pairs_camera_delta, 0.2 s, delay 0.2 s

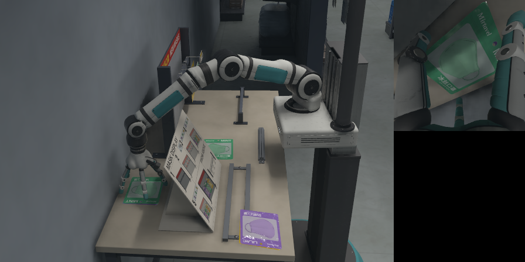R -213 203 1781, 5 88 48, -100 0 10, 158, tips 0 -90 146, 111 -36 131, 53 73 147, -53 72 147, -113 -37 129. Base. Camera 1057, -5 -88 -48

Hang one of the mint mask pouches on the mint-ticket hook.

position x=+1 y=+16 z=+9 rotation rx=+0.0 ry=+0.0 rz=-0.1 grip=-1 thumb thumb_x=+0 thumb_y=+0 thumb_z=+0 index index_x=+3 index_y=-1 index_z=-3 middle middle_x=+0 middle_y=+0 middle_z=+0 ring ring_x=+0 ring_y=+0 ring_z=+0 little little_x=+0 little_y=+0 little_z=+0 | base forward=+0 left=+0 turn_left=+0.0
